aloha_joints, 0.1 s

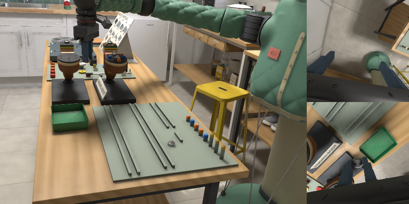R joints 100 44 -92 90 -83 94 -95, 862 -259 1018, 0 0 -100, 63 77 0, 24. L joints 4 110 11 114 114 -94 26, 564 563 1156, 0 0 -100, 0 -100 0, 110. Torso joints 570. Base. Camera 1142 788 1306, -44 -81 -39, -89 45 7
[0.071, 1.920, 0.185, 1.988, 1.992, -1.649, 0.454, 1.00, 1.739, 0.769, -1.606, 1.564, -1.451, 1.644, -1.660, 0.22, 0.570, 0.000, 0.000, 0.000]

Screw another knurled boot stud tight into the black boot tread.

[0.070, 1.920, 0.186, 1.987, 1.992, -1.649, 0.454, 1.00, 1.744, 0.800, -1.588, 1.506, -1.456, 1.679, -2.103, 0.13, 0.570, 0.000, 0.000, 0.000]
